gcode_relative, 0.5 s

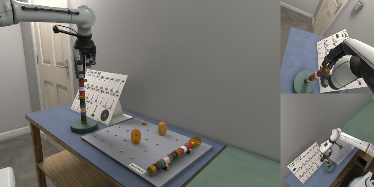R 518 282 284, -3 -1 -100, 28 96 -2, 23, tips 21 44 176, 34 88 178, 9 90 177, -14 57 86, -30 57 78. Base. Camera 220 -689 429, 54 80 -24, 83 -56 0

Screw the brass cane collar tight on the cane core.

G91 G1 X-0.8 Y0.2 Z-0.5 A0.0 B-0.3 C-34.2 S8.4
M100 (ring) 0.2 1.1 -4.3
M100 (little) -0.8 1.4 -3.3
